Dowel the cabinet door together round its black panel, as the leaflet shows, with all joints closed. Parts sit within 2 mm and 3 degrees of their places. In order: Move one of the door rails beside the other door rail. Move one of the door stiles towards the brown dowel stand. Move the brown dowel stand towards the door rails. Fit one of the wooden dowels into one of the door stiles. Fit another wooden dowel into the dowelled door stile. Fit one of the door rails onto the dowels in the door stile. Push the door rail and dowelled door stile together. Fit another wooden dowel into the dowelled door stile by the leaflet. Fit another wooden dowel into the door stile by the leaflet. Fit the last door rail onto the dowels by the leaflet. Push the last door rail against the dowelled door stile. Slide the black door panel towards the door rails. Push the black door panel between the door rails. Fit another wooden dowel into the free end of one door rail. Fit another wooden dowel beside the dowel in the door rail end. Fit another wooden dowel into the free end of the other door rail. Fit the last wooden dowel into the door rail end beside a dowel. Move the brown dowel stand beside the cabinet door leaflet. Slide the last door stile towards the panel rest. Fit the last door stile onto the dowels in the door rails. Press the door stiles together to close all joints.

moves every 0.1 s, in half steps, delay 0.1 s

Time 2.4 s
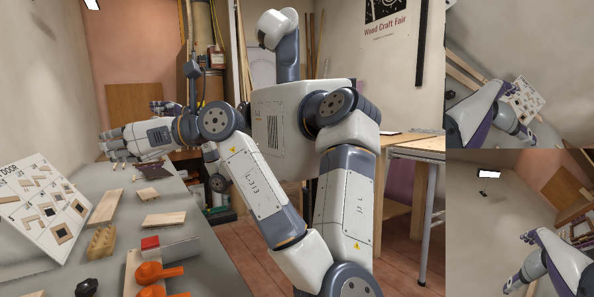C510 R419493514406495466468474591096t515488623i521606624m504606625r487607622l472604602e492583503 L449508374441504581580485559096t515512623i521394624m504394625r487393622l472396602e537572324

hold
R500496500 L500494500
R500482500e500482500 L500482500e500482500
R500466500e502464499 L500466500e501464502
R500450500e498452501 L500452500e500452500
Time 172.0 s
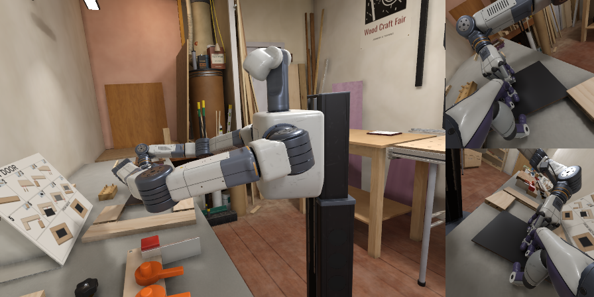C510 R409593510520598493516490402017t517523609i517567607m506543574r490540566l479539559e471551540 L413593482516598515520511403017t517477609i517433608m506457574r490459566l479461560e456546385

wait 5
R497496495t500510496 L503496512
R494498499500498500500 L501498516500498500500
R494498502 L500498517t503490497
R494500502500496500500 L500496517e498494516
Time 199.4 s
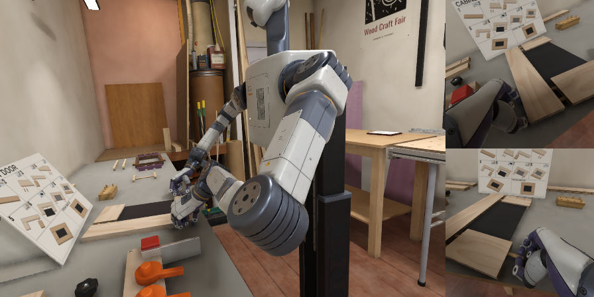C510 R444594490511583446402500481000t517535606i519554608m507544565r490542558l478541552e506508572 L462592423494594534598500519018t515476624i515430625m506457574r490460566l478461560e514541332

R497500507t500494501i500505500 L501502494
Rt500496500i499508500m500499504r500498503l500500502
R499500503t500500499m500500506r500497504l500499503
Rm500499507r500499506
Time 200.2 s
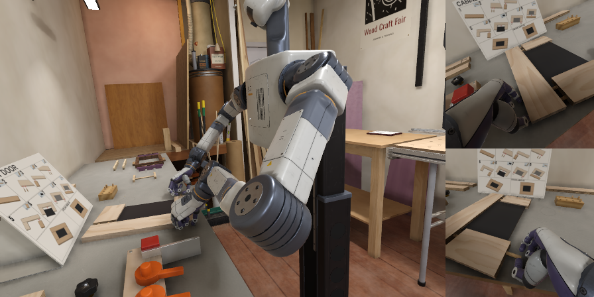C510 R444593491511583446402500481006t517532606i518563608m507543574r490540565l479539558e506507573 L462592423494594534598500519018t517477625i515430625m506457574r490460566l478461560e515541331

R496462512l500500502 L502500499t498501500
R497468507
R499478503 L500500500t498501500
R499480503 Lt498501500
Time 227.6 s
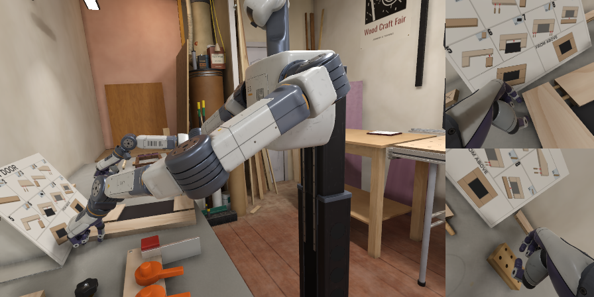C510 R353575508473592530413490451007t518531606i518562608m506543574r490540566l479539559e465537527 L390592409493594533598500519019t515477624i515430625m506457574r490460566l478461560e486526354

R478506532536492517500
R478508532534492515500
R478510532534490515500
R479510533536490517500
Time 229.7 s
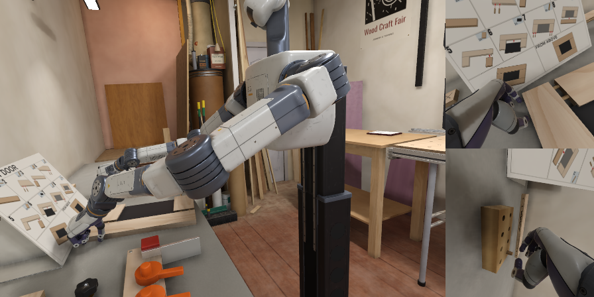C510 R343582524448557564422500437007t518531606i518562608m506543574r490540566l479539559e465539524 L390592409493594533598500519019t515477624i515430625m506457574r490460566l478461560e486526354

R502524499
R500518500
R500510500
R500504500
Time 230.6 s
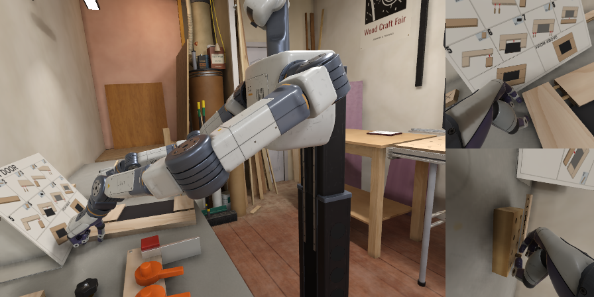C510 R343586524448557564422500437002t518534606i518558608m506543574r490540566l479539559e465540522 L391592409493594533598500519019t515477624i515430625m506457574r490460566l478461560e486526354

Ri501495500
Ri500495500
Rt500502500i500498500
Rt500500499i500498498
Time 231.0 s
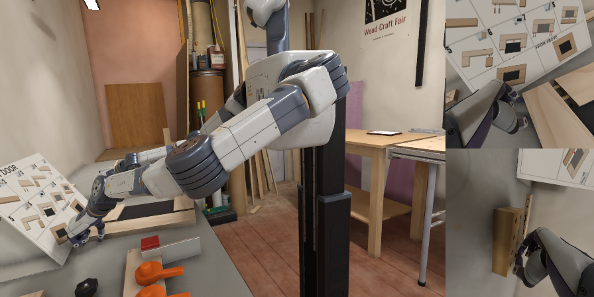C510 R343586524448557564422500437000t518536606i519554609m506543574r490540566l479539559e465540522 L391592409493594533598500519019t515477624i515430625m506457574r490460566l478461560e486526354

Rt501502498i501497497m500500497r500500497l500500498
Rl501500497
R500498500t500504498i501496498m500500497r500500497
R500484500m500500497r500500497l501501497
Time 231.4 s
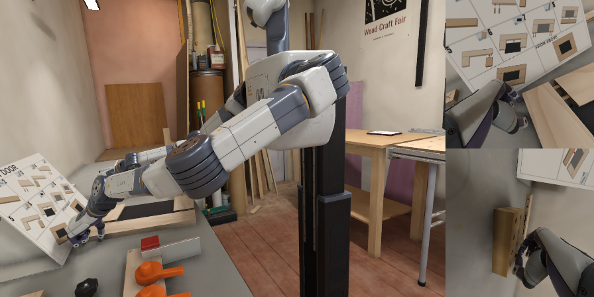C510 R343586524448557564422500437000t518535606i519554607m506543571r491540563l479539557e465540522 L390592409493594533598500519019t515477624i515430625m506457574r490460566l478461560e486526354

R500468500m500500497
R500456500m500500497r500500497l500500498
R502454499499500498500m500500497l500500498
R509466492489502495500
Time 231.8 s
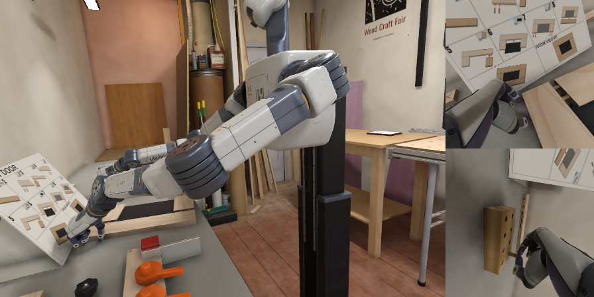C510 R343579524448557564422500437000t518536606i519554608m506543568r491540560l479540555e465538526 L391592409493594533598500519019t515477624i515430625m506457574r490460566l478461560e486526354

R518480483479504490500m500501498r499501498l500501498
R525496476471506489500
R527504472465506487500
R530508473464506486500m500500499r500502499
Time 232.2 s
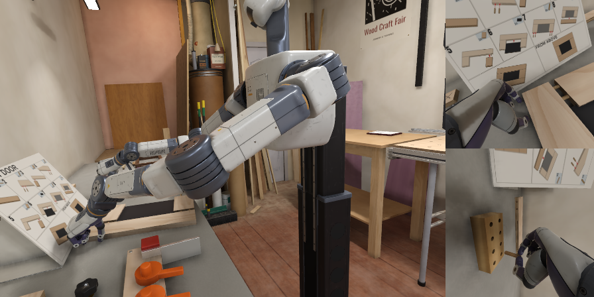C510 R348577519455572553420494441000t517536606i519554608m506544565r490541558l479541552e467538529 L391592409493594533598500519019t515477624i515430625m506457574r490460566l478461560e486526354

R528506474464506486500
R528506474464508486500
R528502474464508486500
R528500474463506484500
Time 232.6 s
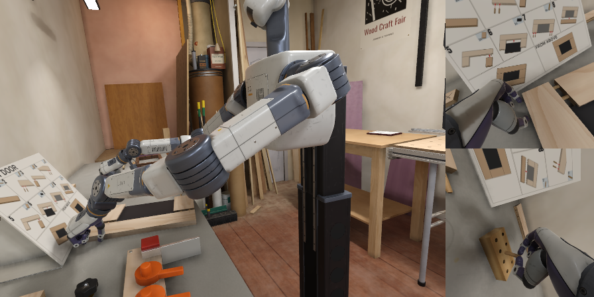C510 R353578513464585537416488446000t517536606i519554608m506544565r490542557l479541552e469539531 L390592409493594533598500519019t515477624i515430625m506457574r490460566l478461560e486526354

R528500474463506484500
R528498474464508486500
R528500474464508486500e511502512
R529500475466506485500e512502511
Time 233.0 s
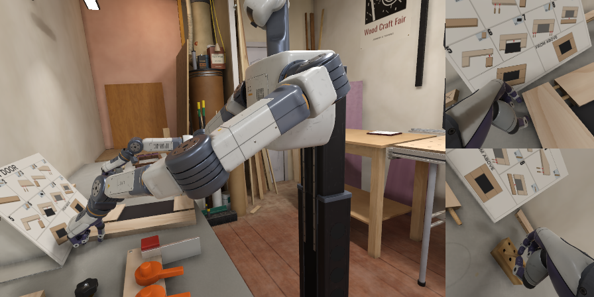C510 R360579507475596515412484454000t517536606i519554608m506544565r490542557l479541552e472540533 L390592409493594533598500519019t515477624i515430625m506457574r490460566l478461560e486526354

R529500475466506485500
R528500474464506486500
R528502474464508486500
R528506477464508486500
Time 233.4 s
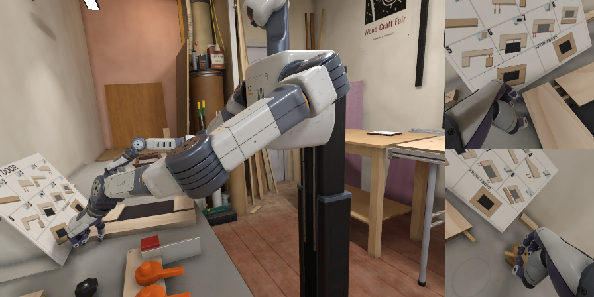C510 R367579500486598488408482464000t517536606i519554608m506544565r490542557l479541552e475542534 L390592409493594533598500519019t515477624i515430625m506457574r490460566l478461560e486526354

R528514477464506486500
R529524475464506486500
R530532473464506486500
R530540473464508486500
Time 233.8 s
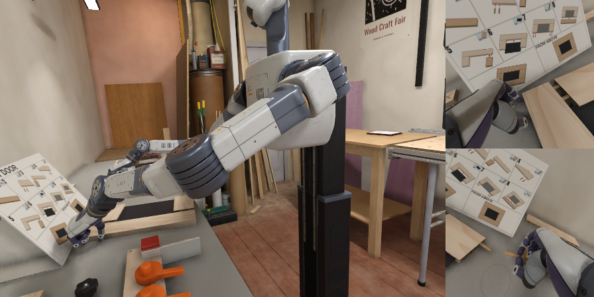C510 R372582495493594467405483472000t517536606i519554608m506544565r490542557l479541552e479546533 L391592409493594533598500519019t515477624i515430625m506457574r490460566l478461560e486526354

R528544474464508486500
R526544475469506487500
R522542475473504489500
R514536481
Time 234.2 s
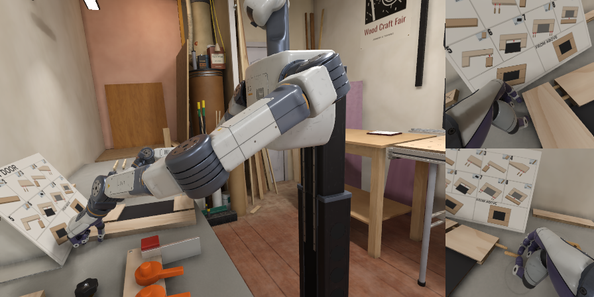C510 R378590488500584446403487480000t517536606i519554608m506544565r490542557l479541552e483552530 L391592409493594533598500519019t515477624i515430625m506457574r490460566l478461560e486526354

R507528486
R503516491500500500500
hold
hold
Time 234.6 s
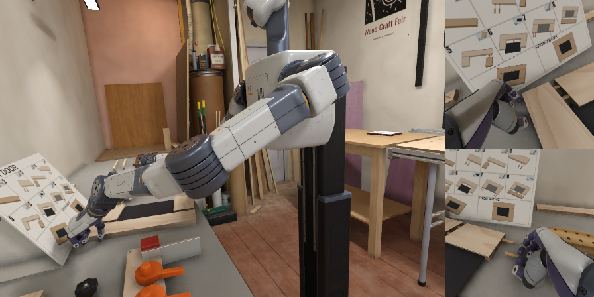C510 R380595485500582442403487481000t517536606i519554608m506544565r490542557l479541552e484553528 L390592409493594533598500519019t515477624i515430625m506457574r490460566l478461560e486526354

hold
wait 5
R501500490 L499500503
R501498480500502500500 L499500506
R500498476
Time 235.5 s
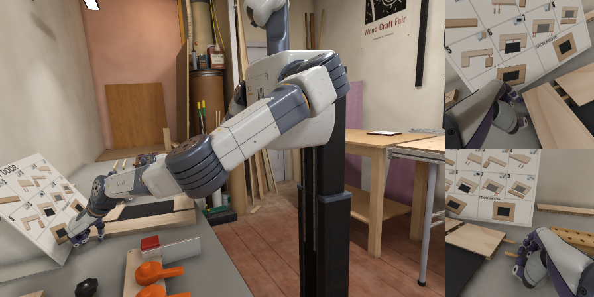C510 R380595483500582442402487482000t517536606i519554608m506544565r490542557l479541552e484554527 L390592410493594533598500519019t515477624i515430625m506457574r490460566l478461560e486526354

R501498480503502501500 L499500503
R502500484 L499500503
R502500489500502500500
R503502491
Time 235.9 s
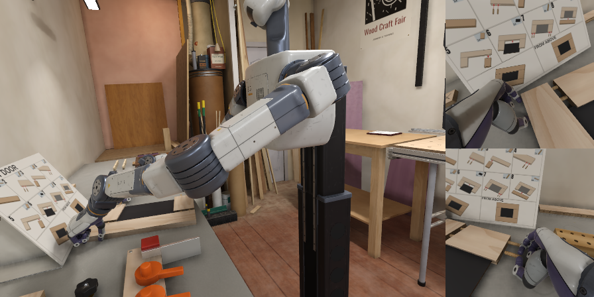C510 R380595480499582443402487483000t517536606i519554608m506544565r490542557l479541552e484554526 L390592410493594533598500519019t515477624i515430625m506457574r490460566l478461560e486526355

R502500492
R502500492 L499500503
R502500492
R503500491 L499500506
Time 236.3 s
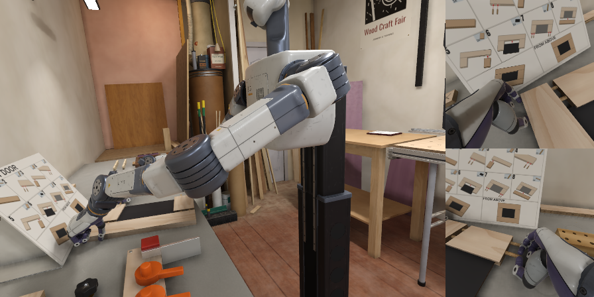C510 R380595479499582443402487483000t517536606i519554608m506544565r490542557l479541552e484555526 L390592410493594533598500519019t514477624i515430625m506457574r490460566l478461560e486526355

R504500488
hold
Rt502503499i500497499
R499500498t501501500i500499500 L500500500t502500500e498492497
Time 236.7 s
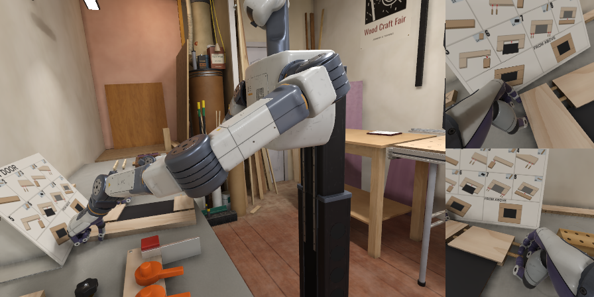C510 R381595477499582443402487483000t517536606i519554608m506544565r490542557l479541552e485555526 L390592410493594533598500519018t514477624i515430625m506457574r490460566l478461560e485526355

R499500503t500499500i500501500 L502500496
R499500506t499496500i500503500 L501500494t502500501
R499500506t500494500i500506499 L501502494
R498500504t500496501i499507500m500499504r500499504l500500503 L501500494
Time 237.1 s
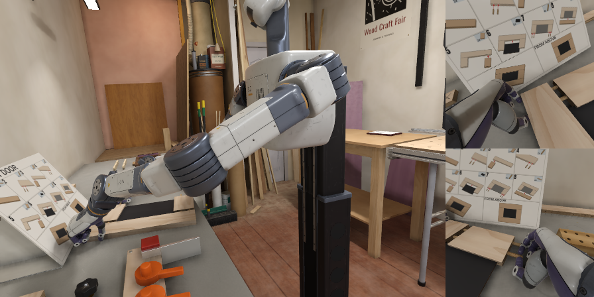C510 R381595478499582443402488483003t517532606i519557608m506544565r490542557l479541552e485555526 L390592410493594533598500519019t516477625i515430625m506457574r490460566l478461560e485525354

R499500503t501500501m500500506l500499503 L501500497t499500500
Rm500500506
Rt500501500m500500505r500500502l500500502
Rm500500504r500500502l500500502
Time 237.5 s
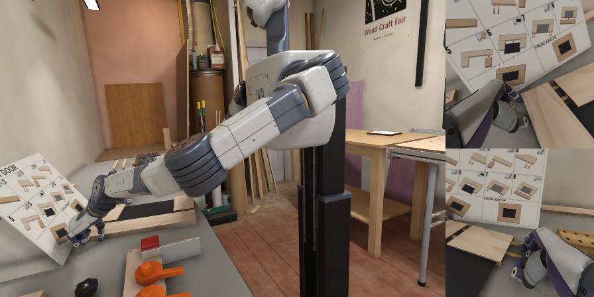C510 R380595478499582443402487483006t518532607i518562608m506544571r490541561l478540555e485555526 L390592409493594533598500519019t515477625i515430625m506457574r490460566l478461560e485525354

R499494503m500500502
R499480506m500500501r500500502l500500502
R498474508m500500501r500500502 Lt500500499
R498478508r500500502
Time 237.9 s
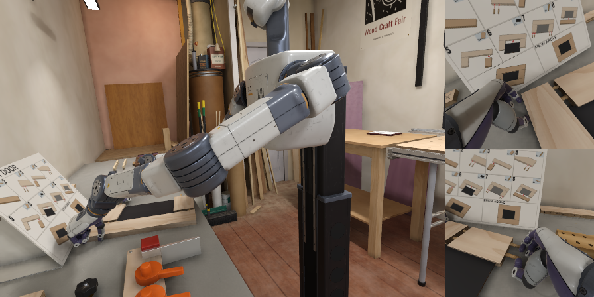C510 R380591480499582443402487483006t517532607i518562608m506543574r490541564l478540558e484554527 L390592409493594533598500519018t515477624i515430625m506457574r490460566l478461560e485525354

R499486506501498502500l501500501
Rr500499501
R500498500500500500500r500499501
Rl500499501
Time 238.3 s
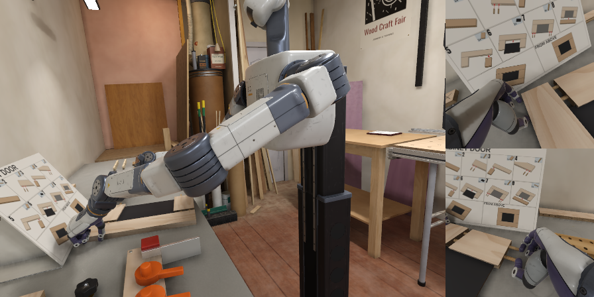C510 R380590480499582443402487483006t517532607i518562608m506543574r490540566l479540559e484554528 L390592409493594533598500519019t515477624i515430625m506457574r490460566l478461560e485525354

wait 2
Rt501497504i499504505m500500504r500500501
Rt501486513i498518515m499502519r500499514l501499504
Rt500470518i498533517m498522542r498511539l501500525
Rt498463512i502537509m498555545r496545553l497523546
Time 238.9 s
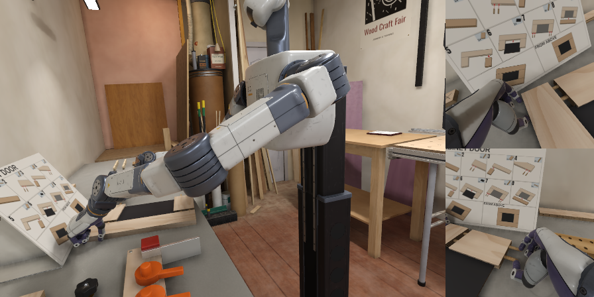C510 R380590480499582443402487483046t518511623i516589626m505553608r489543595l480536576e484554528 L390592409493594533598500519019t515477624i515430625m506457574r490460566l478461560e485525354

Ri503521501m498553529r497560540l491557540
Rt498486499i505510498m500536508r500549516l492563516
Rt499494498i503503499m500518499r501527500l497538498
Rr500513498l501515494
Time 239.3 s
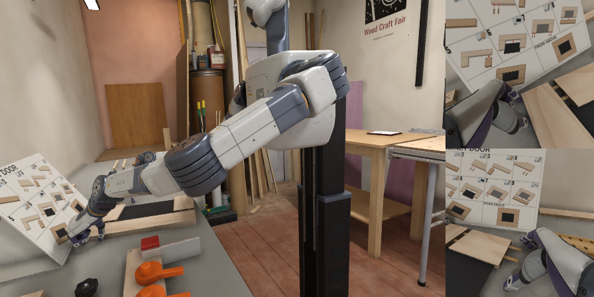C510 R380590480499582443402487483096t516490624i521603625m504601625r488600623l472599605e484554528 L390592409493594533598500519019t515477624i515430625m506457574r490460566l478461560e485525354

Rm500505500l500506497
hold
hold
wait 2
R498478504 L502476496t500503500i500496500
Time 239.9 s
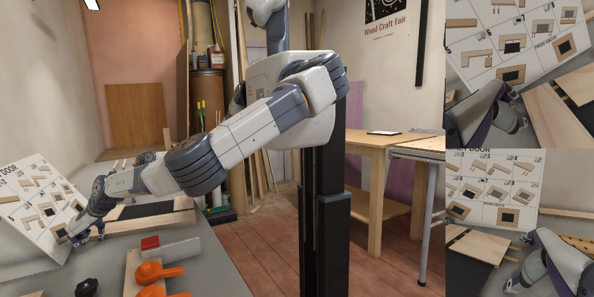C510 R380590480499582443402487483096t515488623i521603625m504606625r487607622l472604603e484554528 L390592409493594533598500519019t515477624i515430625m506457574r490460566l478461560e485525354

R497456509503500501500t500510502i500496500m500494500r500494500l501496502 L506450491
R486442519511500502500t500511502i500491500m500488500r500488500l501491504 L522430483i500497500
R478442525521500503500t500508501i500494500m500495500r500493500l500496502 L545426477
R466444532530500502500t500507501i500502499m500502500r500497500l499499500 L565424471e535466419
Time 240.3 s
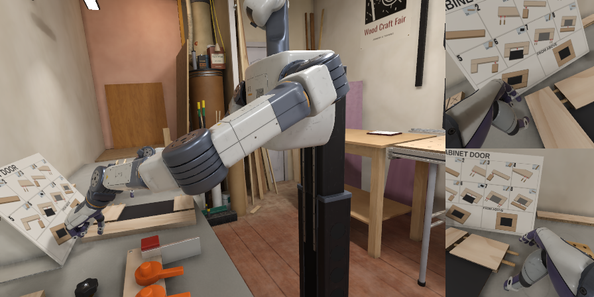C510 R378582483498585448402487482084t515497624i521595627m504598625r487598622l473596607e481549532 L393581407493594533598501519023t515479624i515426625m506457574r490460566l478461560e488520345

R461452536536498503500t500502500i500501499m500497500r500497500l499501500 L575424469t500507500i500494500e541464417
R460466537537498504500t500503501m500497500 L579426459t500511500i500490500e548464417
R462482537537500504500t500506501i500496501m500496500 L579432449501498497500i500491500e553466421
R461492536538500503500t499500500i500501500m500501500 L576436437498488497500e555462427
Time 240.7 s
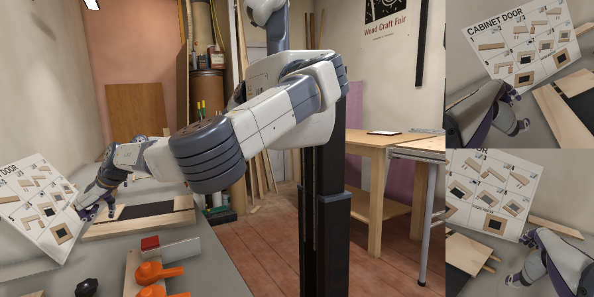C510 R370573492497596473403490478078t515502625i521595626m504596626r487595622l472595607e473541533 L410564398493594533598501520036t515489624i515417625m506457574r490460566l478461560e497513328

R461496536538500503500t500503500i500499500m500499500 L571444426494478494500
R461498536538500503500t500504500i500498500 L564450416494472494500
R461502536537498504500t500497499i500499499m500497499 L559458409493470493500
R461506536537498504500t500500499i500499500m500499500 L556460407493470493500
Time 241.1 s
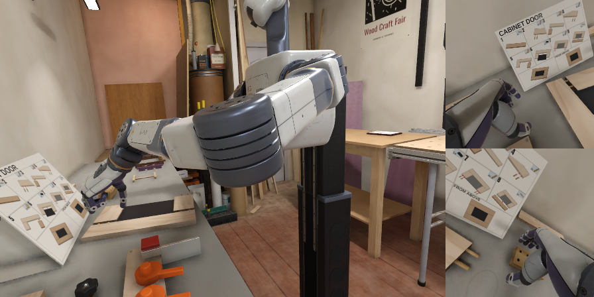C510 R363573500495600496403494476074t515506625i521593626m504595625r487595622l472595607e466536530 L422555384490595528594500534039t515491624i515416625m506457574r490460566l478461560e509507316

R460510537537500504500t500495499i500501499m500499500 L554460405491472494500e559466455
R460518537537500504500t500497500i500501500 L557460406492472496500e563464458
R463524535537500504500 L557460406492470496500
R472524526529500504500 L557462406494470494500
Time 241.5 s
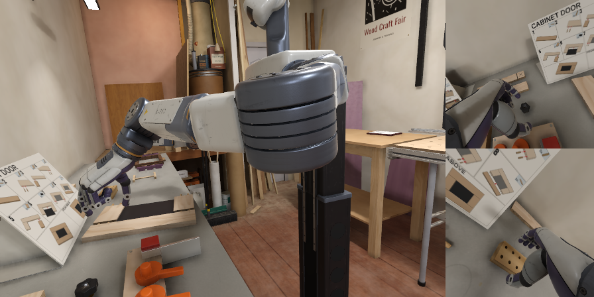C510 R355576508493598521403499475079t515501624i521594625m504594625r487595622l472595607e460532524 L434547365488597521585499553039t515491624i515416625m506457574r490460566l478461560e522501307

R479516519521500503500 L554460405493470493500
R490508509 L557460406491470494500
L557458406492472496500
L557460409492472496500e563468482
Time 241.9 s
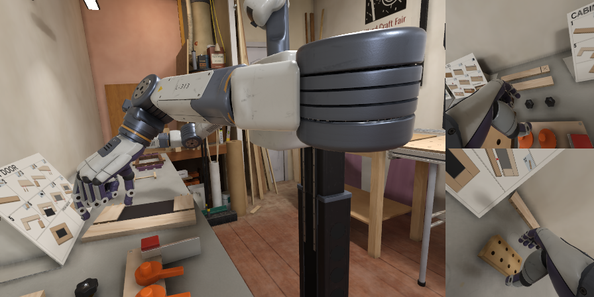C510 R351578512492594533403501475079t515500625i521594625m504594625r487595622l472595607e458530521 L446538343487598512570500571039t515491624i515416625m506457574r490460566l478461560e535496302

Re499498503 L556460407492470496500
L556460407491470494500
L554460408493472493500
L556464407494472494500
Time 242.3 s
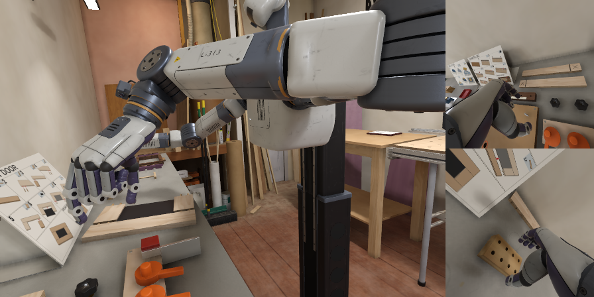C510 R351578512492594533403500475079t515500625i521594625m504594625r487595622l472595607e458530521 L458530324489599505554502584039t515491624i515416625m506457574r490460566l478461560e548490299

L554460405492470496500
R500500500 L556460407492470496500
L554460408492472496500
L555460410492472496500
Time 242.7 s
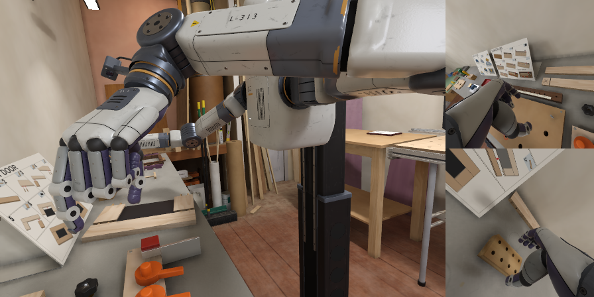C510 R351578512492594533403500475079t515500625i521594625m504594625r487595622l472595607e458530521 L468522306491600499538505592039t515491624i515416625m506457574r490460566l478461560e560489299

L556460407491470494500
L554462408491470494500
L552462409492472496500
L552462412492472496500
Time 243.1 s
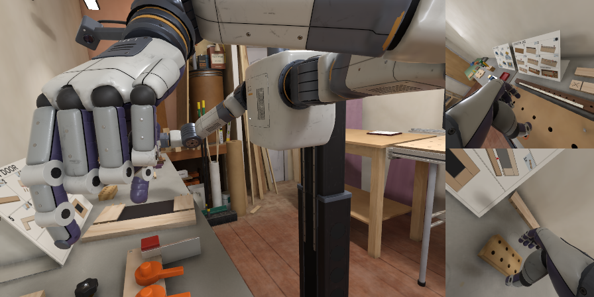C510 R351578512492594533403500475079t515500625i521594625m504594625r487595622l472595607e458530521 L479514287495600492519509598039t515491624i515416625m506457574r490460566l478461560e566488299

L547466423492476496500
L534476443493482497500
L520486465496488498500
L510492483497494499500
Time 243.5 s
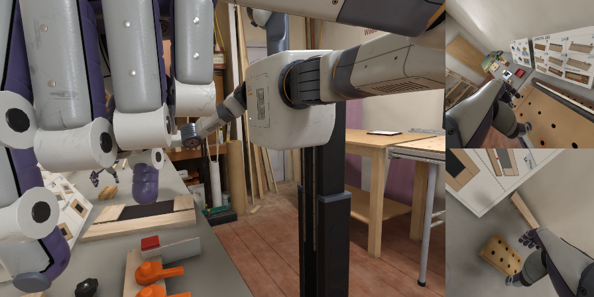C510 R351578512492594533403500475079t515500625i521594625m504594625r487595622l472595607e458530521 L488508272499599487503513599039t515491624i515416625m506457574r490460566l478461560e569487299

hold
L500500500
hold
hold
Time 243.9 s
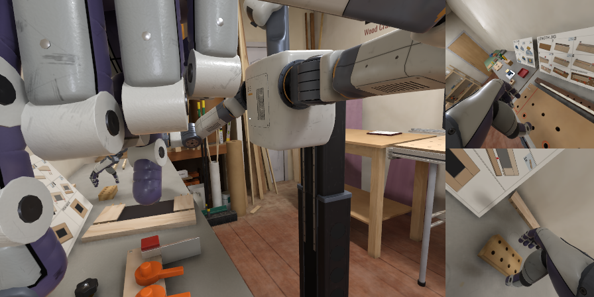C510 R351578512492594533403500475079t515500625i521594625m504594625r487595622l472595607e458530521 L488508271499599486502514599039t515491624i515416625m506457574r490460566l478461560e569487299

hold
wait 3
R500518500
R500534500501498502500
R500546500
